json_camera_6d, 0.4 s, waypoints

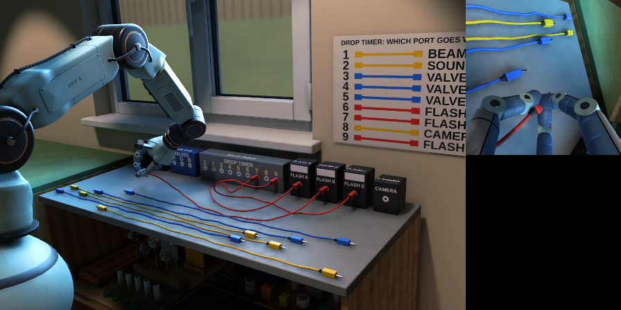R -292 50 1464, -69 58 42, -4 -62 78, 4, tips 0 -11 145, 3 2 142, -12 9 146. Base. Camera 484, -6 -96 -27
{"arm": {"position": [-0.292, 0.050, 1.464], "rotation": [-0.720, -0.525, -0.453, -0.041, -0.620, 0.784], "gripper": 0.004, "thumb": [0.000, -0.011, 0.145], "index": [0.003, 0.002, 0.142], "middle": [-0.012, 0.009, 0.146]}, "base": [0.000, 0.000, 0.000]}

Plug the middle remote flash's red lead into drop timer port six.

{"arm": {"position": [-0.249, 0.031, 1.441], "rotation": [-0.768, -0.592, -0.245, 0.246, -0.625, 0.740], "gripper": 0.000, "thumb": [0.000, -0.001, 0.140], "index": [-0.002, 0.000, 0.140], "middle": [0.000, -0.004, 0.137]}, "base": [0.000, 0.000, 0.000]}
